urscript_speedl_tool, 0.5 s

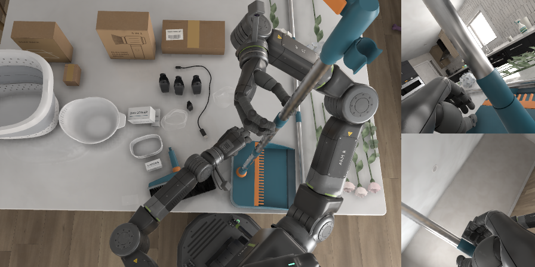R 152 581 202, 61 -17 -77, -79 -4 -61, 35, tips 15 22 124, 21 72 125, 4 72 125, -12 72 122, -28 74 109. L 171 1144 301, 49 81 32, -60 58 -55, 8, tips 16 -36 124, 21 -58 126, 3 -59 125, -13 -59 122, -27 -61 109. Camera 2171, 1 96 28, 100 -1 0

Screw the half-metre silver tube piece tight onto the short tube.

speedl(in_tool([0.001, 0.000, -0.002, 0.00, 0.00, 0.00]), a=5) # right
rq_move(196) # right
set_thumb([0.000, 0.007, 0.001]) # right
set_index([0.000, -0.010, 0.001]) # right
set_middle([0.000, -0.014, 0.001]) # right
set_ring([0.000, -0.015, 0.000]) # right
set_little([0.000, -0.013, 0.000]) # right
speedl(in_tool([0.000, 0.000, 0.000, 0.00, 0.00, 0.00]), a=5) # left
rq_move(210) # left
set_thumb([0.000, 0.000, 0.000]) # left
set_index([0.000, 0.000, 0.000]) # left
set_middle([0.000, 0.000, 0.000]) # left
set_ring([0.000, 0.000, 0.000]) # left
set_little([0.000, 0.000, 0.000]) # left
